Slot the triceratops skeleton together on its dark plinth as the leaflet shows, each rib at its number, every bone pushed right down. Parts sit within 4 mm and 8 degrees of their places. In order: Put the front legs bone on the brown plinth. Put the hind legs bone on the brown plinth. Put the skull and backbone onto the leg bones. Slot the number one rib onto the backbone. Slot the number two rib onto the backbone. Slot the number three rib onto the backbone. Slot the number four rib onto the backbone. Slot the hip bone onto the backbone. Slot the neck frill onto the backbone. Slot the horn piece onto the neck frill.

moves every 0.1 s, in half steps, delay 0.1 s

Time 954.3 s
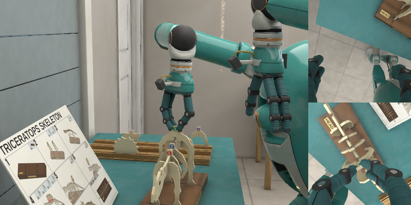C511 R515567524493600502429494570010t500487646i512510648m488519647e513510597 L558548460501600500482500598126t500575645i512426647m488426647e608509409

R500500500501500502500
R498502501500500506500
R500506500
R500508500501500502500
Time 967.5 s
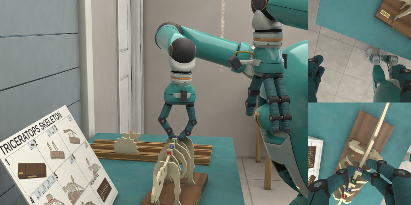C511 R516576531494600503598505521015t500483644i512520647m488510646e513509604 L558548460501600500482500598126t500575645i512426647m488426647e608509409

Rt500496500i500505500m500504500
R500494500t500487501i500511500m500520500
R498476501t500479501i500519500m500526500
R497462508t500473501i500525500m500532500
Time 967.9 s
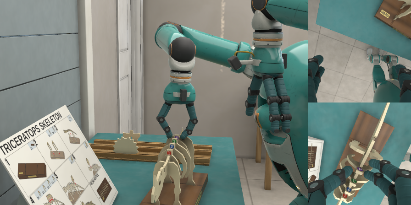C511 R515573531494600503598505521038t500472645i512530647m488524647e513508604 L558548460501600500482500598126t500575645i512426647m488426647e608509409

R487470539499502498500t500477500i500521500m500525500
R478490575499504498500t500486500i500512500e510494575
R471506595499506498500m500508500e515502593
R469516598499506498500e518512596
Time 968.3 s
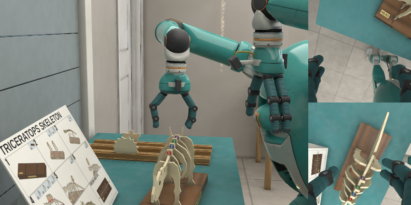C511 R511570545495600502598505519081t500450646i512549647m488548647e516507618 L558548460501600500482500598126t500575645i512426647m488426647e608509409

R472520599499506498500e524516596
R470518600499506498500e531514591
R470522600501506497500e535514585
R469518598499506498500
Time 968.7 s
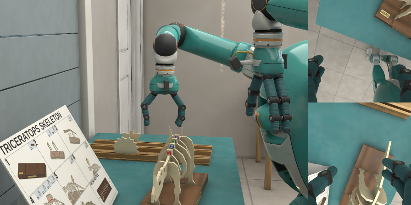C511 R505574567497600502599503514082t500450646i512549647m488549647e522510639 L558548460501600501482500598126t500575645i512426647m488426647e608509409

R469520598499506498500
R470520600500506500500
R470520600502506499500
R469520598501506497500
